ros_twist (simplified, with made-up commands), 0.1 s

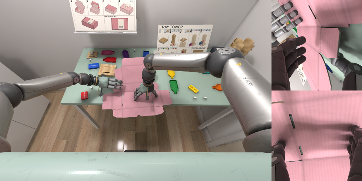R 539 -68 817, 0 1 -100, -4 100 1, 126, tips 0 -77 144, 23 75 146, 0 74 146, -23 75 146. L 611 124 849, 16 -86 -48, 52 49 -70, 42, tips 0 29 144, 23 -30 147, 0 -30 146, -23 -31 147. Base. Head 0 56. Camera 123 2 1504, 56 0 -83, 0 -100 0

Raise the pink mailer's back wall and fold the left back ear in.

right_twist: {linear: {x: 0.000, y: 0.000, z: 0.000}, angular: {x: 0.00, y: 0.00, z: 0.00}}
right_gripper: {position: 0.119}
right_thumb: {thumb_x: 0.000, thumb_y: 0.000, thumb_z: 0.000}
right_index: {index_x: 0.000, index_y: 0.000, index_z: 0.000}
right_middle: {middle_x: 0.000, middle_y: 0.000, middle_z: 0.000}
right_ring: {ring_x: 0.000, ring_y: 0.000, ring_z: 0.000}
left_twist: {linear: {x: 0.024, y: 0.073, z: 0.000}, angular: {x: -0.04, y: 0.44, z: 0.65}}
left_gripper: {position: 0.045}
left_thumb: {thumb_x: 0.000, thumb_y: 0.012, thumb_z: 0.009}
left_index: {index_x: 0.000, index_y: 0.000, index_z: 0.000}
left_middle: {middle_x: 0.000, middle_y: 0.000, middle_z: 0.000}
left_ring: {ring_x: 0.000, ring_y: 0.000, ring_z: 0.000}
cmd_vel: {linear: {x: 0.000, y: 0.000}, angular: {z: 0.00}}
head: {pan: 0.00, tilt: 0.00}
